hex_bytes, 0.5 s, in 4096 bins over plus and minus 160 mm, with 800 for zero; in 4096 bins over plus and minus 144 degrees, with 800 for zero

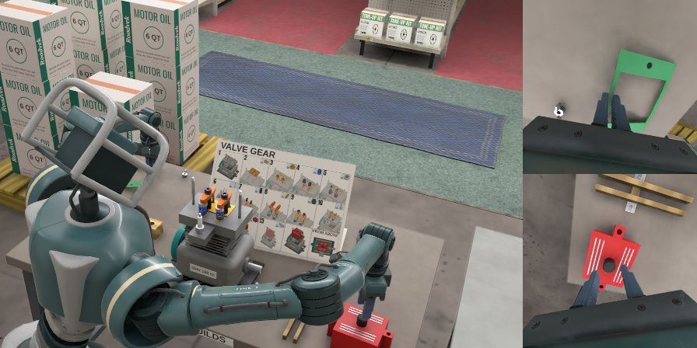R 296 1036 1049, 0 100 0, -7 0 100, 38. L -319 1131 1750, 0 100 0, -97 0 26, 7. Base. Camera 1165, 3 54 84, 100 -5 0

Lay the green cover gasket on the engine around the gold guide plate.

800800800800800800A71A2F61637F7FF80D742FFF800800800
